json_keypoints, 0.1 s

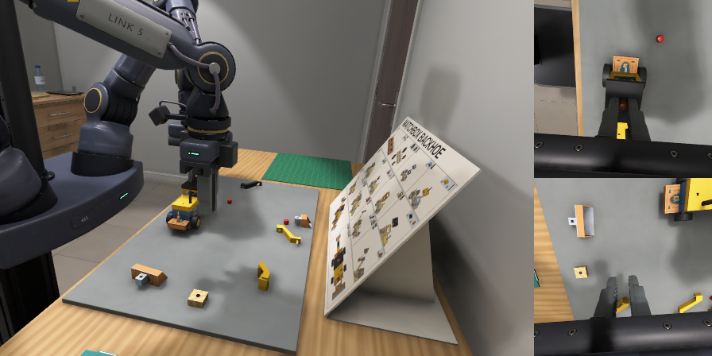R 501 -157 130, 0 0 -100, -1 100 0, 14. L 400 24 106, 0 -1 -100, 100 0 0, 11. Base. Camera 686 -622 369, -17 92 -35, 98 21 7
{"right": {"points": [500.7, -156.9, 250.1, 500.8, -174.4, 130.2, 500.6, -140.1, 130.1]}, "left": {"points": [399.8, 24.5, 225.8, 415.6, 23.5, 105.9, 384.9, 23.5, 105.8]}, "base": [0.0, 0.0, 0.000]}

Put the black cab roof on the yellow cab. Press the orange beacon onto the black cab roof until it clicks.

{"right": {"points": [501.0, -156.9, 249.9, 501.1, -174.5, 129.9, 500.9, -140.2, 129.8]}, "left": {"points": [400.2, 25.1, 223.3, 410.7, 24.2, 103.3, 390.7, 24.1, 103.3]}}
